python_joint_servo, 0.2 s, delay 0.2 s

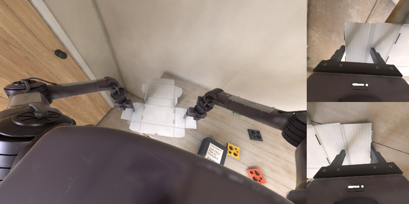R joints 73 30 -109 81 -58 -7 128, 472 -139 797, -2 7 -100, 21 -98 -7, 80. L joints 39 67 -71 99 -60 -18 124, 377 324 797, 1 -8 -100, 21 -98 8, 80. Torso joints 805. Base. Camera 119 24 1500, 48 17 -86, 34 -94 0
right.servo_j([1.281, 0.528, -1.908, 1.415, -1.008, -0.119, 2.240])
right.gripper.move(0.080)
left.servo_j([0.676, 1.171, -1.244, 1.728, -1.049, -0.319, 2.168])
left.gripper.move(0.080)
torso.move(0.805)
base.move(0.000, 0.000, 0.000)

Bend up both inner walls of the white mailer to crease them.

right.servo_j([1.272, 0.627, -1.847, 1.461, -0.954, 0.006, 2.174])
left.servo_j([0.638, 1.266, -1.203, 1.771, -0.949, -0.135, 2.107])
